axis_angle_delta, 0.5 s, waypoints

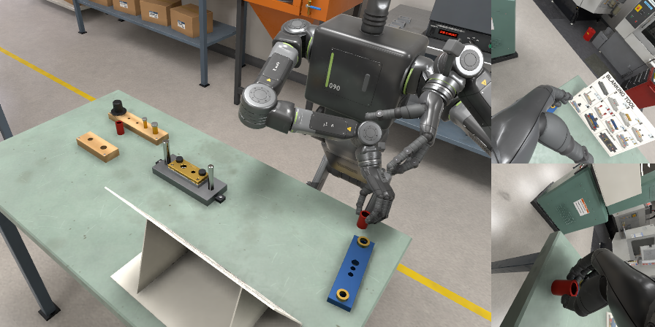R 271 212 40, 43 -7 -90, 17 99 0, 25, tips 15 23 125, 21 63 126, 4 62 126, -12 62 121, -28 66 110. L 405 216 370, 57 -68 -47, -55 -73 40, 96, tips 15 12 123, 21 -106 124, 4 -106 125, -13 -107 122, -28 -104 102. Base. Camera 1087 369 816, -63 -45 -63, -61 79 5

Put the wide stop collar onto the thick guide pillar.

right position: 0.1 0.0 1.6; gripper: 0.8; thumb: 0.1 1.7 -0.3; index: 0.0 -1.0 -0.2; middle: 0.0 -0.2 -0.1; ring: 0.0 -0.6 0.0; little: 0.1 -0.8 0.0
left position: 0.0 0.0 0.0
base: 0.0 0.0 0.0
